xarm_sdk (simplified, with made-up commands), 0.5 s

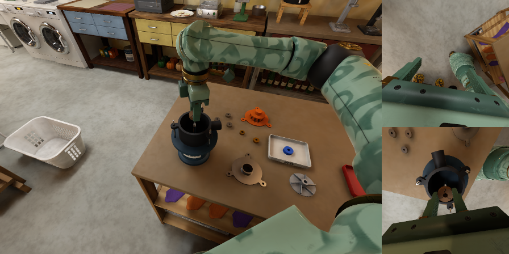R 465 -190 218, 0 0 -100, -98 20 0, 32. L 403 402 358, 0 0 -100, 0 -100 0, 110. Base. Head -23 48. Camera 120 -30 575, 62 -26 -74, -39 -92 0
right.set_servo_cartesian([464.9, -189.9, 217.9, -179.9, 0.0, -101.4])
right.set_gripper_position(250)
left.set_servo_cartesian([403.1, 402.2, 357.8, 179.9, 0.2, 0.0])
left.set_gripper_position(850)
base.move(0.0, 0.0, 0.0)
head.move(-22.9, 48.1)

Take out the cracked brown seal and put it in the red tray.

right.set_servo_cartesian([426.6, -242.0, 237.0, -180.2, -0.1, -101.4])
right.set_gripper_position(183)
left.set_servo_cartesian([404.2, 401.7, 357.5, 179.9, 0.2, 0.0])
base.move(0.0, -0.1, 0.0)
